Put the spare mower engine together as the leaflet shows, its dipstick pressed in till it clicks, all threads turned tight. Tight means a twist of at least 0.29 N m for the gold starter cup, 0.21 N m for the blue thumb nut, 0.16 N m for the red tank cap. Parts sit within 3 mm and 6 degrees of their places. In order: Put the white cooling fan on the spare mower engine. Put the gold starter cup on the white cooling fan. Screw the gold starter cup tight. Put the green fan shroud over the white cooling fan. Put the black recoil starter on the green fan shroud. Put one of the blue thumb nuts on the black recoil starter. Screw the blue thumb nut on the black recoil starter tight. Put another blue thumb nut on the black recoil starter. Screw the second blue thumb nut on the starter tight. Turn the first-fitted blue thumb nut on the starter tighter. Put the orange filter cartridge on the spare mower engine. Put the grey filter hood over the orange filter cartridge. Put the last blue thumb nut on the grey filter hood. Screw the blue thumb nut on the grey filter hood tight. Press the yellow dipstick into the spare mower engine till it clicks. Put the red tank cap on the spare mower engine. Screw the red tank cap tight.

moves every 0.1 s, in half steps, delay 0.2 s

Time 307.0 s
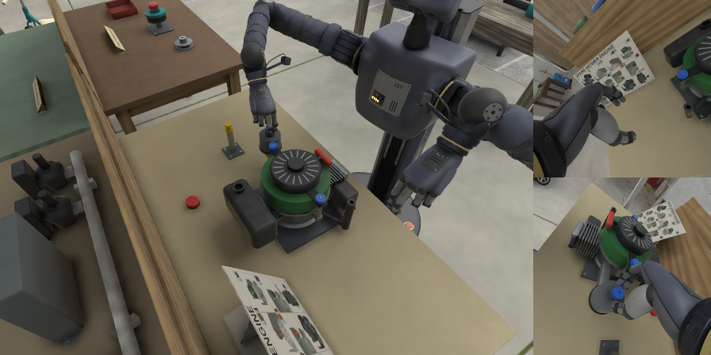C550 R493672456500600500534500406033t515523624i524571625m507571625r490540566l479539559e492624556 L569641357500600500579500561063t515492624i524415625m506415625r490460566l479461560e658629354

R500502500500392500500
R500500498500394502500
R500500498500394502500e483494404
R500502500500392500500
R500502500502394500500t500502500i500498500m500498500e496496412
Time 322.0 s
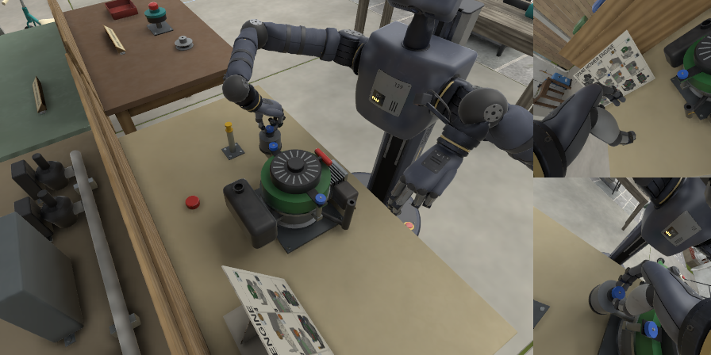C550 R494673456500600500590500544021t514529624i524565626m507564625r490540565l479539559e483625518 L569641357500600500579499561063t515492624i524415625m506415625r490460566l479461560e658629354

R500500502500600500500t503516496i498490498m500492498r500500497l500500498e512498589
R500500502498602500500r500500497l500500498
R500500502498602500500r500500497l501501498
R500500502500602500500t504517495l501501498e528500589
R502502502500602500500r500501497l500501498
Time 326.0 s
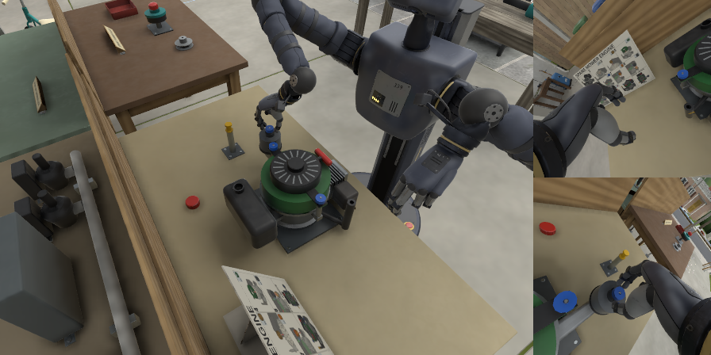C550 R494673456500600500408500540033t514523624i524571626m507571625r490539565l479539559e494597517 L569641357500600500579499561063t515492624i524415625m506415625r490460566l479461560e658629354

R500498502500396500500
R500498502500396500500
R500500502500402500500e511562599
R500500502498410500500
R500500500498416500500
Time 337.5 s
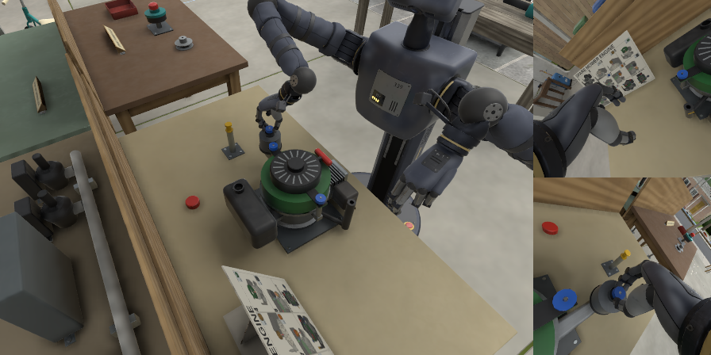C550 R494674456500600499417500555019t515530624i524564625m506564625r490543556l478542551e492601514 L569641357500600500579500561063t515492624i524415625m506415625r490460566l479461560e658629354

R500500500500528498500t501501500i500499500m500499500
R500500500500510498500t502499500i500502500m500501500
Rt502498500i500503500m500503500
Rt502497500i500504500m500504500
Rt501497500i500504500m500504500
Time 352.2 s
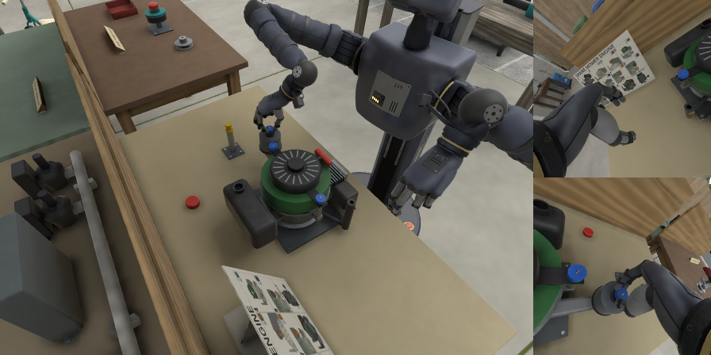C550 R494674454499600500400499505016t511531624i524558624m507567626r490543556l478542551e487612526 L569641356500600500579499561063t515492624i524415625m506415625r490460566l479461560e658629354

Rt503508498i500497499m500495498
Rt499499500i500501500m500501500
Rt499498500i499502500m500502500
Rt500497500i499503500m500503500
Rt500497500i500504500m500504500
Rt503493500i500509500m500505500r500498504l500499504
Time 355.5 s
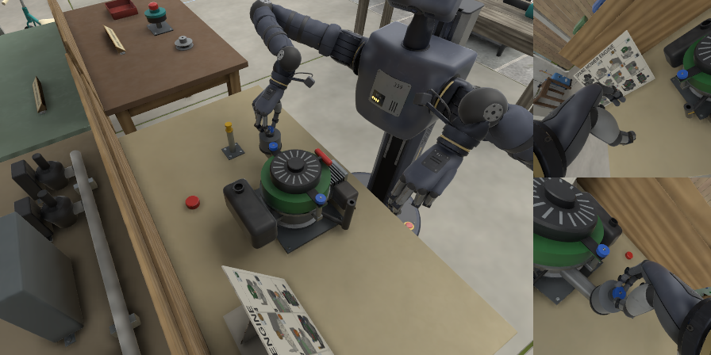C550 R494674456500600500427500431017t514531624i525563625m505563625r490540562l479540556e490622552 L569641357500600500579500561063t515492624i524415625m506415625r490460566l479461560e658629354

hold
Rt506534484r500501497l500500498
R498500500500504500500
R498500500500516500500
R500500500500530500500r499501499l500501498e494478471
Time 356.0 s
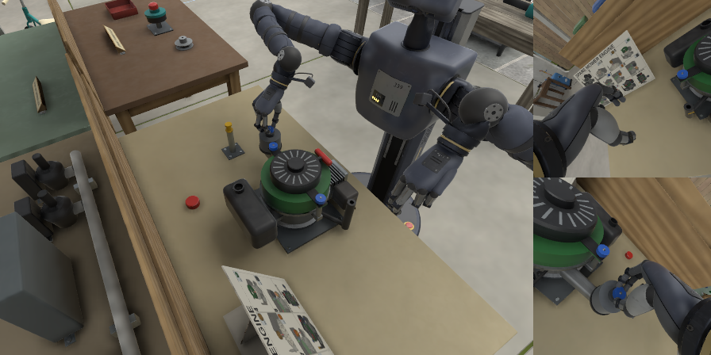C550 R494674456500600500427500432017t514531624i524563625m504563625r491541558l479541553e490622552 L569641357500600500579500561063t515492624i524415625m506415625r490460566l479461560e658629354

R498500498500538500500
R498500498500540500500
R498500500500538500500t511534485m501482492r500502499
R498500500502536500500
R500500500502524500500t515534485
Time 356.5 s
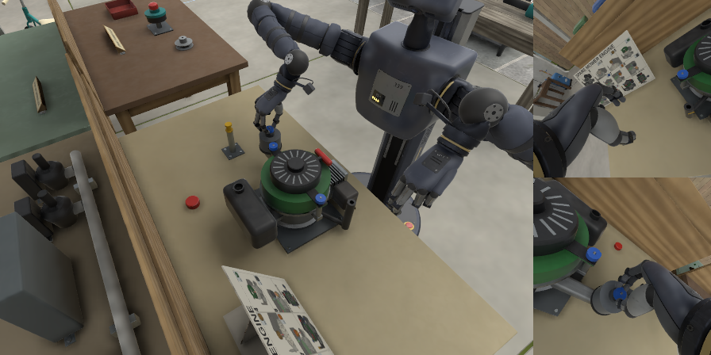C550 R494674456500600499410500456017t508531623i524562625m505564625r490542556l478542551e488618544 L569641357500600500579500561063t515492624i524415625m506415625r490460566l479461560e658629354

hold
R500500500t517534484m498481491
hold
R500500500500502500500t518535484m497480491
R500500498500512500500
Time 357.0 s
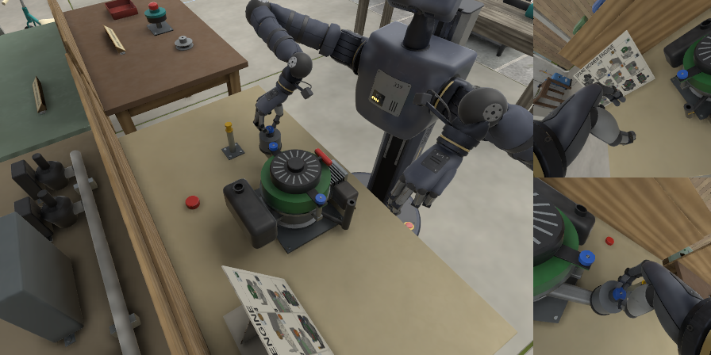C550 R494674456500600500405500468017t507531623i524561625m508565625r490543556l478542551e487616538 L568641357500600500579500561063t515492624i524415625m506415625r490460566l479461560e658629354

R500500498500524498500t520535484i497485494
R500500498500530498500e499484467
R500500498500532500500t521535483
R500500502502532500500t512534483m499479490
R501500506502528500500t498522490i497488495m500478489
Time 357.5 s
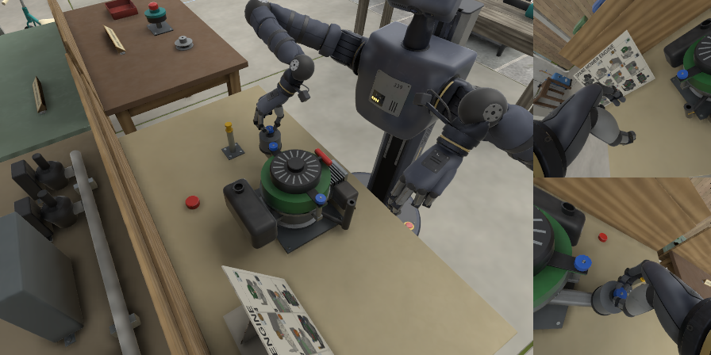C550 R494674455500600499401500485015t519532624i524559624m506565625r490543556l478542551e487614534 L569641357500600500579499561063t515492624i524415625m506415625r490460566l479461560e658629354

R507498507500516500500t492513494i498488496m500482492
R511498506
Rt492512495m498484493
Rt492506497i499489496m500485494
Rt492502500i499491497m500487495
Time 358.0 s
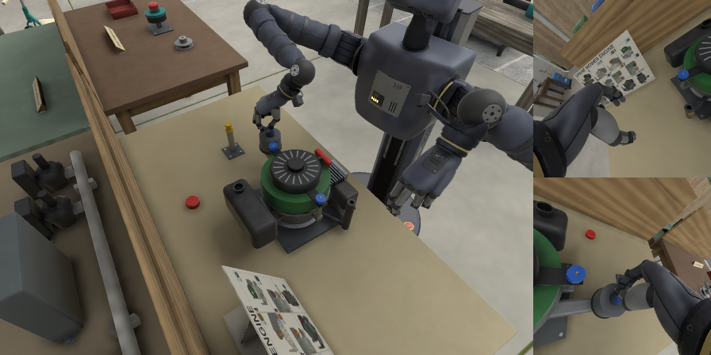C550 R493674454499600499400499501000t526552617i522557624m505561625r490543556l478542551e487612528 L568641356501600500579499561063t515492624i524415625m506415625r490460566l479461560e658629354

Rt491495503i500496499m499492497r500499502l500499501
Rt489482506i501506501m500502499r500499503l501498505
Rt489473507i501512501m500509500r500498506l501498509
Rt488472507i501512501m500510500
Rt487468506m500508500
Rt486472504i500503500m500503500r500500502
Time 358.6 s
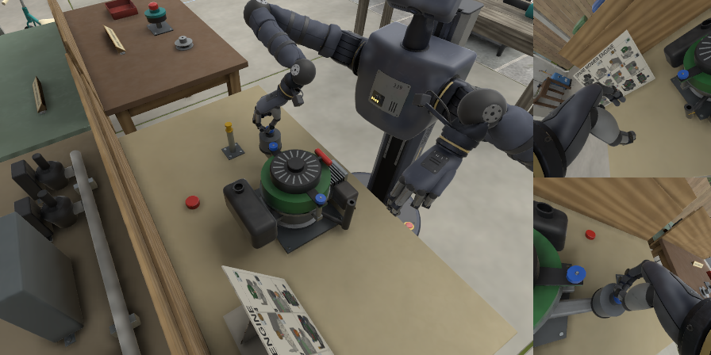C550 R493673454499600499400499501000t526549618i523563625m506564625r490542559l479539555e487612528 L568641356500600500579499561063t515492624i524415625m506415625r490460566l479461560e658629354

Rt493486501r500500502
Rt500501500m500499500
Rt503507500r500500502
hold
hold
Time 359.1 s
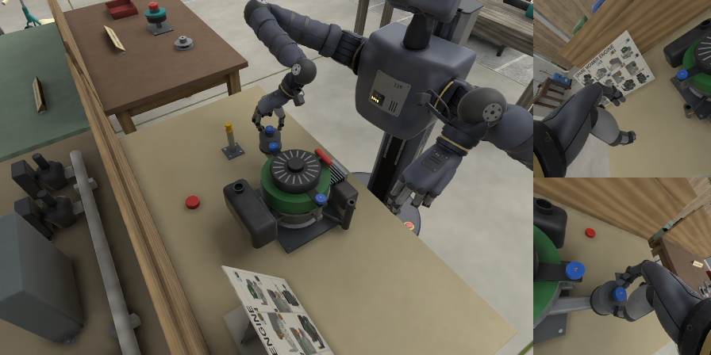C550 R494674455500600500400500501040t512516625i524571626m506571625r490541564l479539560e487612528 L568641357500600500579499561063t515492624i524415625m506415625r490460566l479461560e658629354

Rr500499501
R500498500
Rr500499501
hold
hold
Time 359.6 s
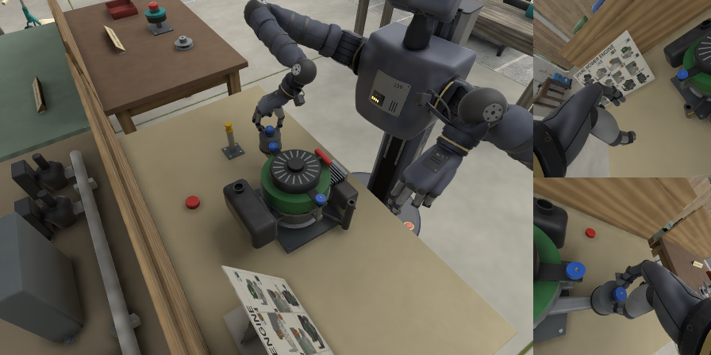C550 R494674455500600500400500501034t515522625i524571626m506571625r490540565l479539560e487612528 L568641357500600500579500561063t515492624i524415625m506415625r490460566l479461560e658629354

R500498502500484498500
R499496504500466498500
R501498506500456500500
R501500504500448500500e507516558
R500500500500444500500
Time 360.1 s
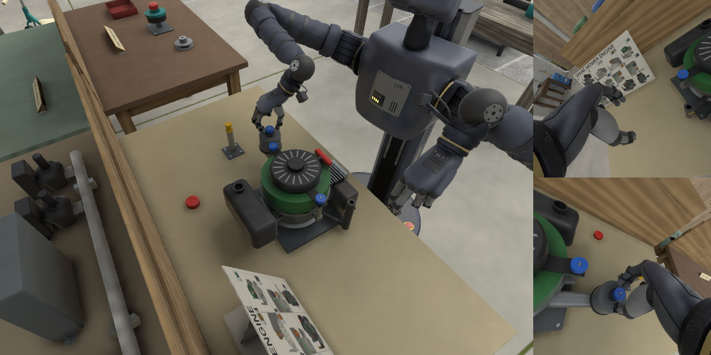C550 R494673456500600500401500484034t515522625i524571626m506571625r490540566l479539560e487614532 L569641357500600500579499561063t515492624i524415625m506415625r490460566l479461560e658629354

R500500500498446500500t500506500i500495500m500496500
R500502500498452500500t500507500i500494500m500490500
R500504502500462500500t500507500i500494500m500495500
R500504502500478500500t500506500i500494500m500495500
R500502500t501508498i500496499m500496498
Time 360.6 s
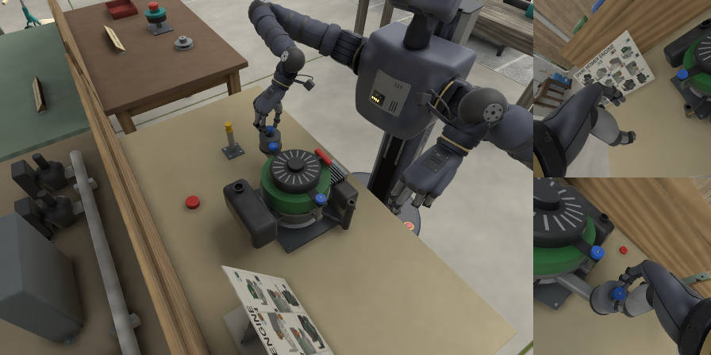C550 R494673456500600500420500439024t515527625i524566626m506565626r490540566l479539560e489620548 L568641357500600500579500561063t515492624i524415625m506415625r490460566l479461560e658629354

Rt502520493i499490497m500490496r500500498l500500498
R502502500500502500500t503532486i498484494m499485493r500500497
Rt503527489i498487495m499488494l501500497
Rt503525490m499488495r500500497
Rr500500497l501500497
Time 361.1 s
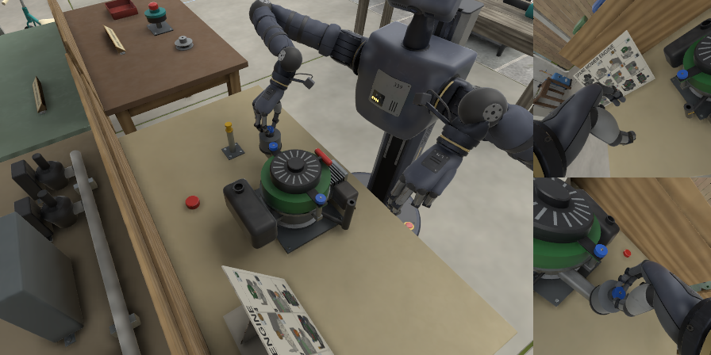C550 R494674456500600500424500435018t514531624i525564626m506564625r490540564l479539558e489622551 L568641357500600500579499561063t515492624i524415625m506415625r490460566l479461560e658629354

hold
Rr500500497l500500498
Rr500500497l500500498
hold
R500500500500504500500r499501498l500501498
R500500498500518500500
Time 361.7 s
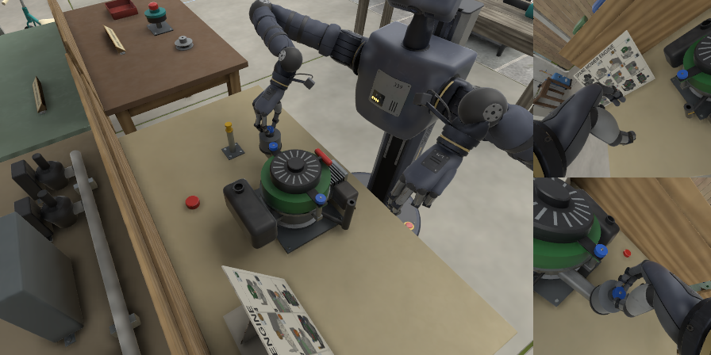C550 R494674456500600500424500435018t514530624i524564625m506563625r491540559l479540554e489622550 L568641357500600500579500561063t515492624i524415625m506415625r490460566l479461560e658629354

R500498498500530500500e495476467
R500498498500536500500t505527490i497486496m500487495r500501499l500501499
R500500498500538500500t507530488i497485495m500485494
R500500498500538500500t510534485i497484494m500483492r500501499l500501499
R500500498502536500500t512535484i497484493m499482491r500502499
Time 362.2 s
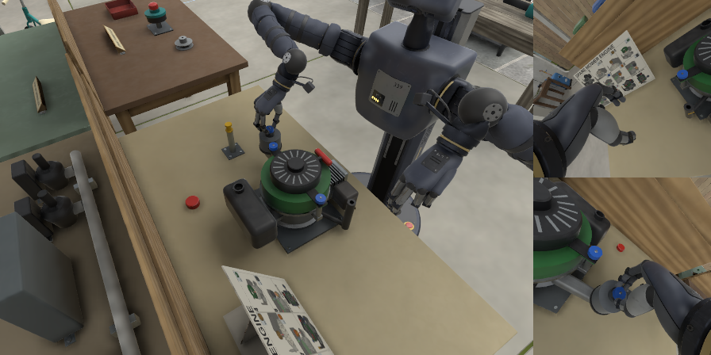C550 R494674456500600500413500451018t511530624i524563625m506564625r490541557l479541552e488618545 L568641357500600500579500561063t515492624i524415625m506415625r490460566l479461560e658629354

R500498498502522500500t514535484i497484494
Rt516535484m498481491
hold
Rt519536483
hold
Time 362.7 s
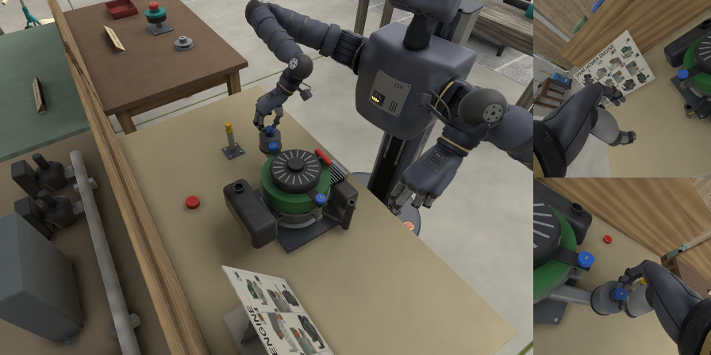C550 R494674455500600500404500473017t506531623i523561624m507565625r490543556l478542551e487615537 L568641356500600500579499561063t515492624i524415625m506415625r490460566l479461560e658629354

hold
Rt520536483
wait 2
R500498498500514500500t520537482m498480490
R500498500500524500500t509534483
R500498502500528498500t502529487i498485494m498479490
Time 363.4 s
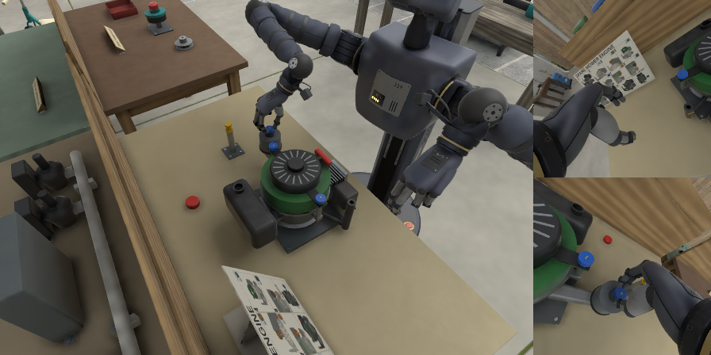C550 R494674455500600500404500472016t517531624i523561625m507565625r490543556l478542551e487615537 L568641357500600500579500561063t515492624i524415625m506415625r490460566l479461560e658629354

R507498505500528498500t492512494i499486494m498482492
R512496504500526500500t492511495i499487495m498484493e503484468
R512496504502524500500t492510496i499488496m499485494
R509498506502516500500t492505498i499490496m500486494
Rt490480508i501502501m501498500r500497510l501497508
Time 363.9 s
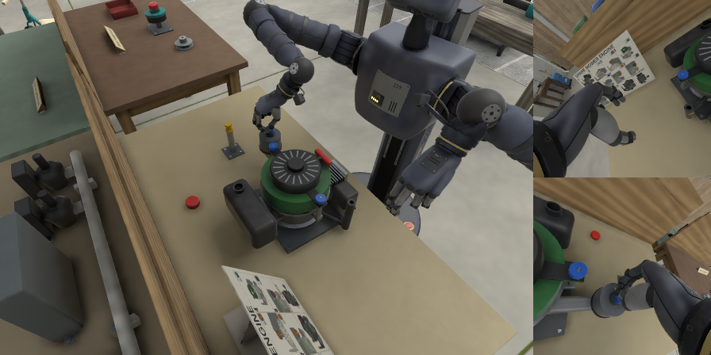C550 R493674454500600499400500496000t527552617i523558624m506561625r490543556l478542551e487613529 L568641356501600500579499561063t515492624i524415625m506415625r490460566l479461560e658629354

hold
Rm499497499
Rt488478507r500500502
Rt486475507r500500501
R502498502500500500500t484472507m499495498
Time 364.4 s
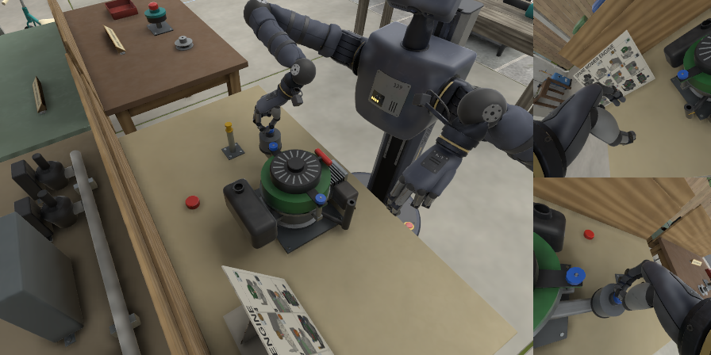C550 R493673454499600499400499503000t525550618i524561625m507563627r490540565l479539559e487612527 L568641356500600500579499561063t515492624i524415625m506415625r490460566l479461560e658629354

Rt482469507m499495498
Rt481469505
Rt483471504m500501500
Rt489478501
Rt504505500
